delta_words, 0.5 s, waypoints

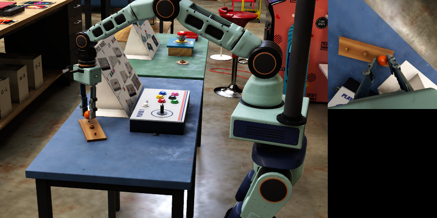R -276 666 1709, -1 100 -1, -75 0 66, 33. Base. Camera 1579, 1 36 93, 100 -2 0

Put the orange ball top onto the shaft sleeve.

R right 140 up 67 near 5 ccw 25 close 33 B500500500
